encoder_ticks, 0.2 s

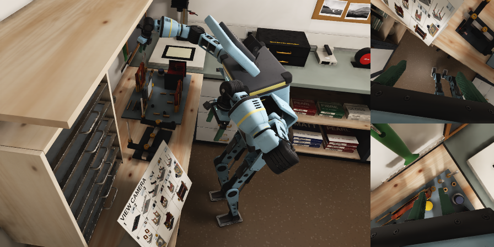R joints 122 65 -97 59 79 -85 33, 539 -657 246, 23 -24 -94, -66 -75 3, 28. L joints 143 69 -83 132 115 -104 67, 317 289 353, 26 0 -97, 0 -100 0, 110. Torso joints 481. Base. Camera 637 1103 1175, -17 -71 -68, -98 20 3
3441,2789,949,2714,2950,1077,2429,28,3673,2828,1102,3553,3352,865,2813,110,481,0,0,2048

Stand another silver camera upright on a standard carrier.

3404,2795,955,2664,2934,1129,2465,28,3672,2828,1101,3553,3351,865,2812,110,481,0,0,2048
